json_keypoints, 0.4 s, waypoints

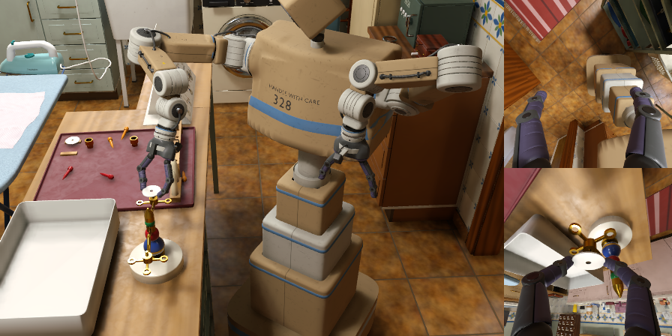R 492 -257 977, 50 0 -87, 1 100 1, 44, tips 0 -30 146, 0 31 146. L 261 228 1040, 0 0 -100, 0 -100 0, 126, tips 0 75 146, 0 -74 147. Base. Camera 1329 634 1894, -68 -45 -58, -54 84 -1
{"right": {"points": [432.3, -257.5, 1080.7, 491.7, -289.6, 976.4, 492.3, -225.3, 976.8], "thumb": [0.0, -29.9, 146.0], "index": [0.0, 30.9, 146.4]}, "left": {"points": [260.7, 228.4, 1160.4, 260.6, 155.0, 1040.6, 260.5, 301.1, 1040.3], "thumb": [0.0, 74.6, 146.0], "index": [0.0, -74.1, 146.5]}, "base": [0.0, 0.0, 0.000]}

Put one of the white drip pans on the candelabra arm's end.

{"right": {"points": [437.4, -254.9, 1076.1, 492.4, -280.3, 969.6, 492.9, -230.9, 969.6], "thumb": [0.0, -19.8, 143.8], "index": [0.0, 15.9, 143.3]}, "left": {"points": [260.7, 228.4, 1160.5, 260.6, 155.0, 1040.7, 260.5, 301.1, 1040.2]}, "base": [-0.1, -0.1, 0.000]}
